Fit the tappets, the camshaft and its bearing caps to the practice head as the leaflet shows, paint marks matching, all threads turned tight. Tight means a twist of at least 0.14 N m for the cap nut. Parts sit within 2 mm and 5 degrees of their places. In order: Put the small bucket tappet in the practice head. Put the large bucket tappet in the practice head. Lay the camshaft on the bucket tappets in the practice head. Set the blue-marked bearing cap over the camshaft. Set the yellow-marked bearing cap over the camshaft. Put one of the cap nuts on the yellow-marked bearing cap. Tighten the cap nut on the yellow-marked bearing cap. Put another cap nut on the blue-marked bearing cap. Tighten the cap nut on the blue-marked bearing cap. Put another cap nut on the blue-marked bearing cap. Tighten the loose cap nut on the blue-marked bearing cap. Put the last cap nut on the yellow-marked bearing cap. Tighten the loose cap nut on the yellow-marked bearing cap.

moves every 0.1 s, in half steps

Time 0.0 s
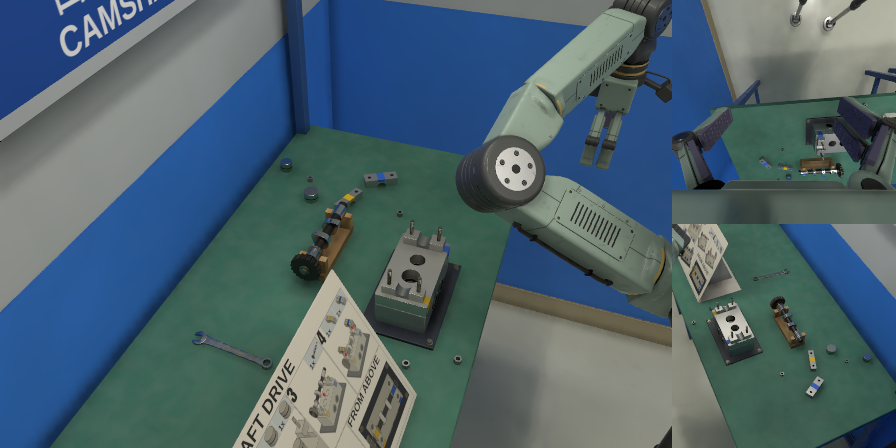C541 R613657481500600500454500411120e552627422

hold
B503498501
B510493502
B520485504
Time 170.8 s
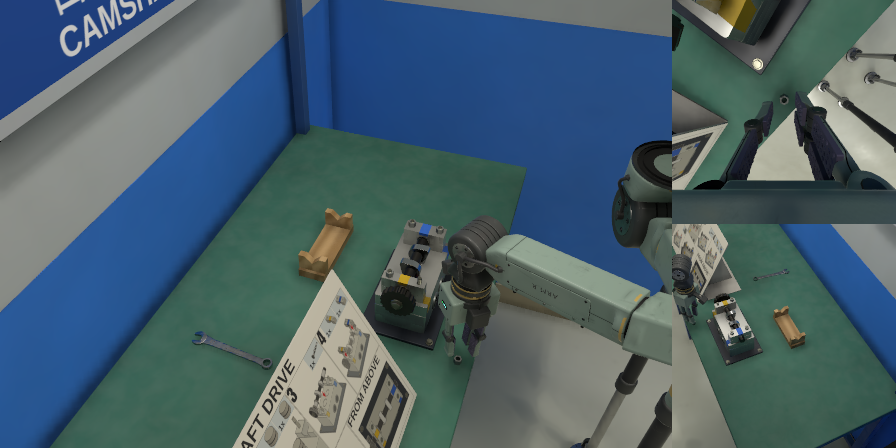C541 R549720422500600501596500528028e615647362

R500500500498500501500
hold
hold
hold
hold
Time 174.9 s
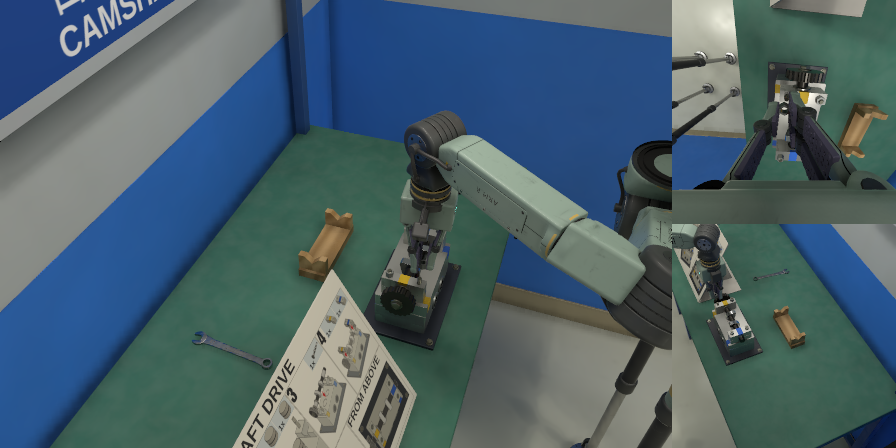C541 R532686442500600500403500524011e591635374

R496520505500452500500e488522496
R499516503500472500500e488526493
hold
hold
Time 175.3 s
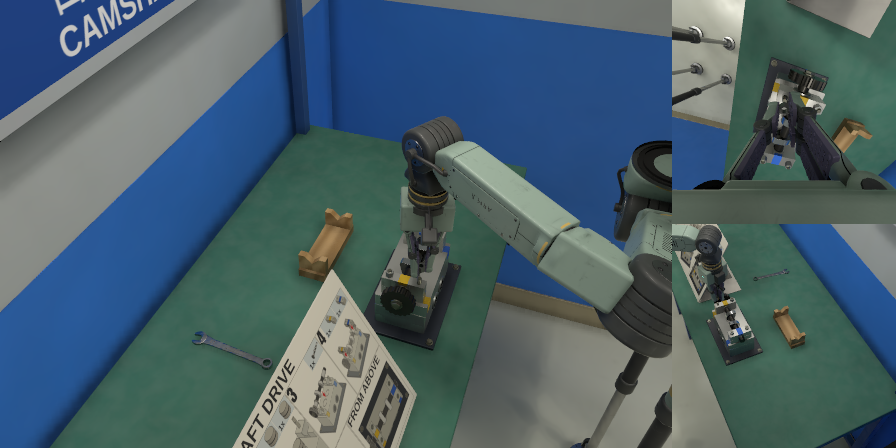C541 R532689443500600500400500507011e589638373

hold
hold
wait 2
R500514500
R500526500
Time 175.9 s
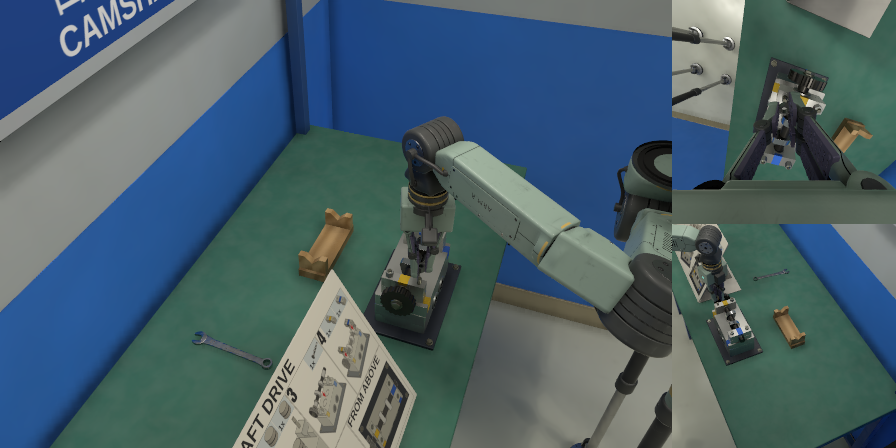C541 R532689443500600500400500507011e589638373

R500526500
R500518500
R500514500
R500512500
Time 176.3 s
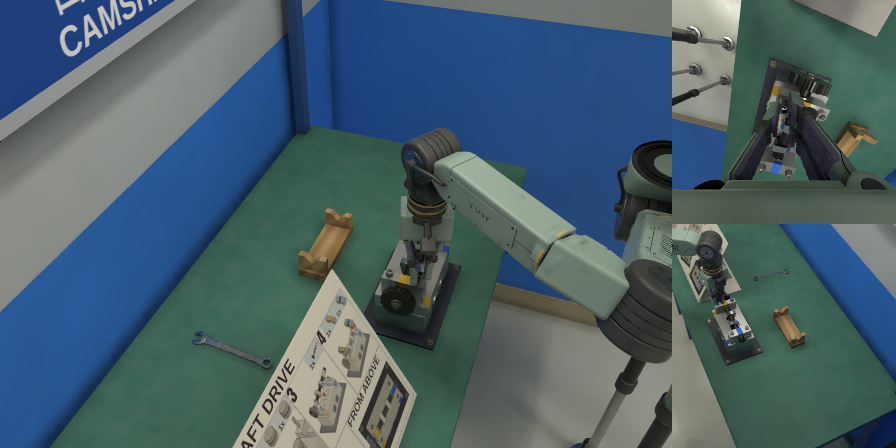C541 R532694443500600500400500507011e588640373

R500512500
R500510500
R500508500
hold
hold
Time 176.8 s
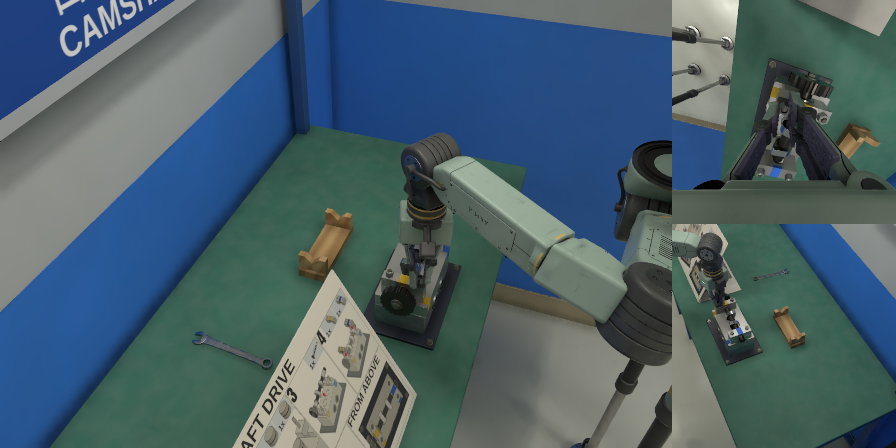C541 R532696443500600500400500507011e588641372

R500502500500546500500
R500502500500592500500
R500502500500612500500
R500502500500616500500e486550493
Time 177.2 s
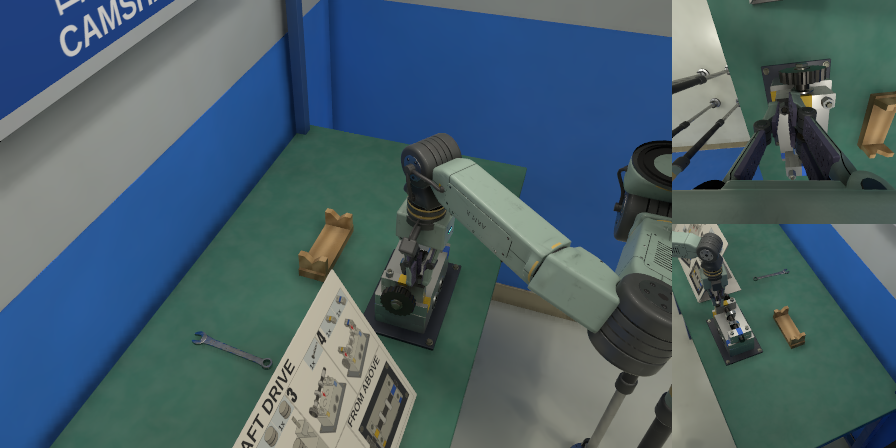C541 R532696442500600500417500556011e586646372

R500502500500616500500e492528496
R500502500502614499500e499508498
R500502500500616500500e499506498
R500502500500616500500e502498499
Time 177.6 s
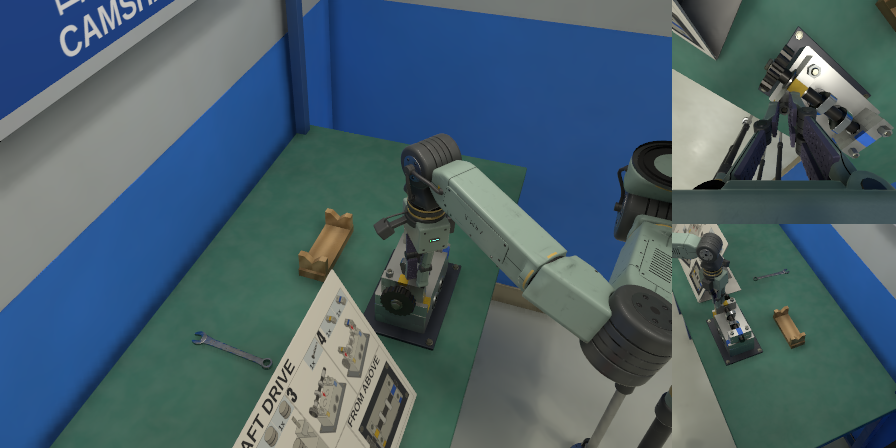C541 R531696442500600500475500597011e585650371

R500502500500616500500
R500502500500616500500e503494501
R500502500500614500500
R500502500500614500500e502500499
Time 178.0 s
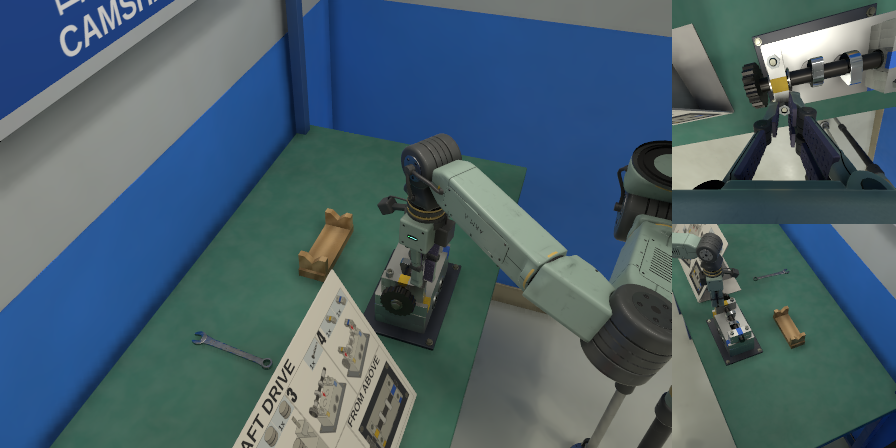C541 R531696442500600500565500576011e585650371

R500502500500614500500e503498498
R500502500500614500500
R500502500500612500500e500500500
R501502502500612500500e500500500
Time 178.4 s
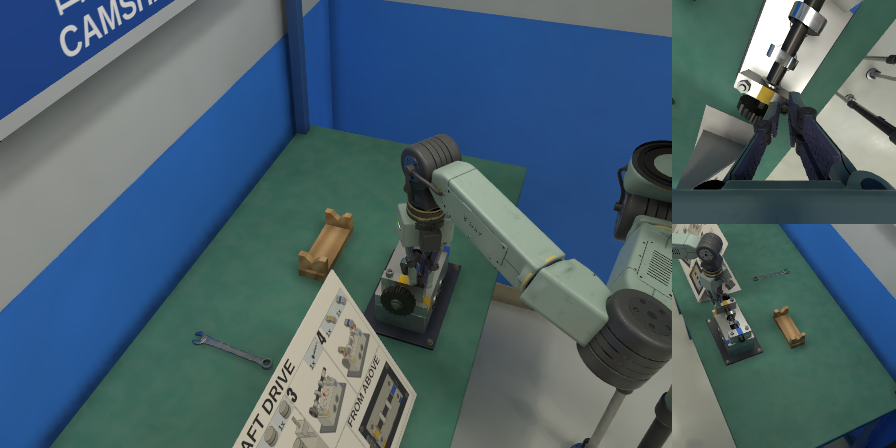C541 R531696443500600501600500503011e585650371

R501502502500614500500e499494503
R500502500500616500500e500500500
R500502500500616500500e499506498
R500502500500616500500e500500500
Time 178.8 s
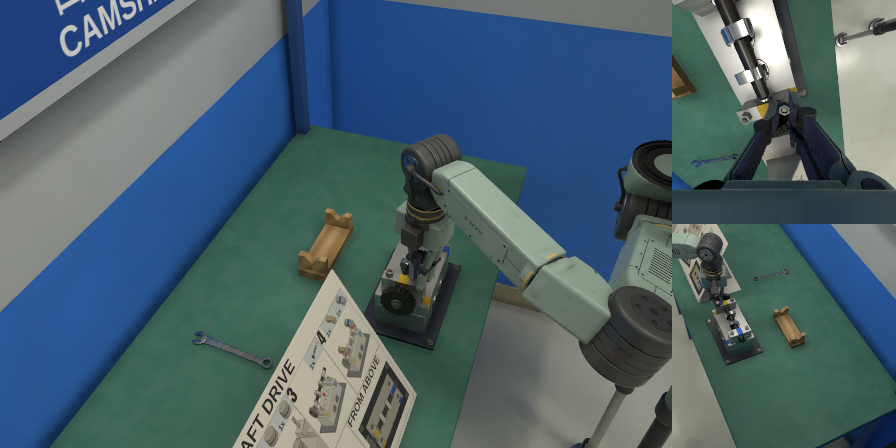C541 R531696443500600501570500428011e585650371

R500502500500614500500e498502501
R502502499498612501500e503494501
R502502499500612500500e500502500
R502502499500612500500
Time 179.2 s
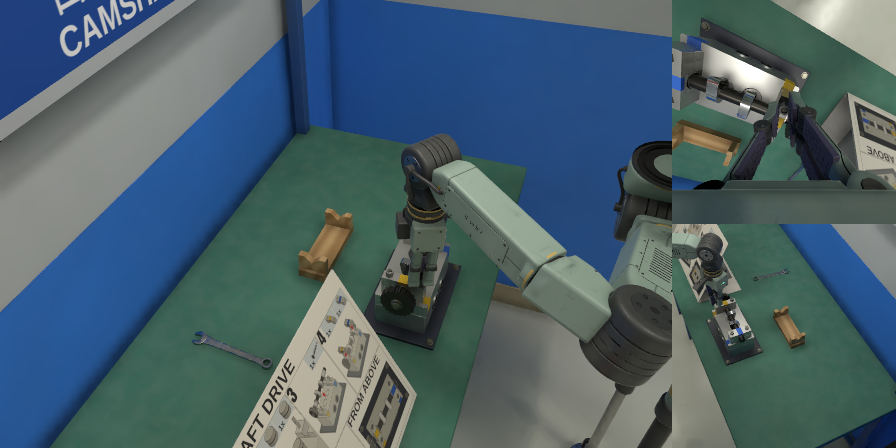C541 R531696443500600500494500400011e585650371

R500502500500596500500
R500502500500570500510
R500502500500538500508
hold
